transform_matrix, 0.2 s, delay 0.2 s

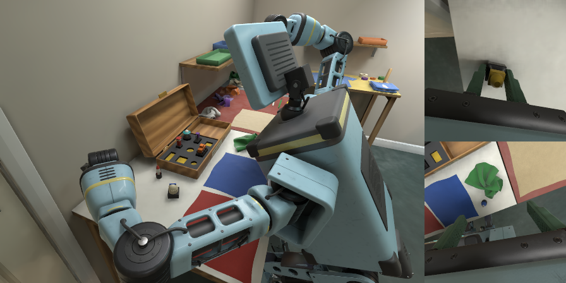R 347 -257 1111, 0 0 -100, 0 -100 0, 110. L 582 422 802, 20 -2 -98, -9 -100 1, 34. Base. Camera 60 650 1374, 44 -71 -55, -84 -54 3
right matrix: 1.000 0.000 0.001 0.347 0.000 -1.000 0.000 -0.257 0.001 0.000 -1.000 1.111; gripper: 0.110
left matrix: 0.975 -0.093 0.202 0.582 -0.090 -0.996 -0.024 0.422 0.203 0.006 -0.979 0.802; gripper: 0.034
base: 0.000 0.000 0.000

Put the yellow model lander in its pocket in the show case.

left matrix: 0.975 -0.093 0.202 0.582 -0.090 -0.996 -0.025 0.422 0.203 0.006 -0.979 0.812; gripper: 0.025
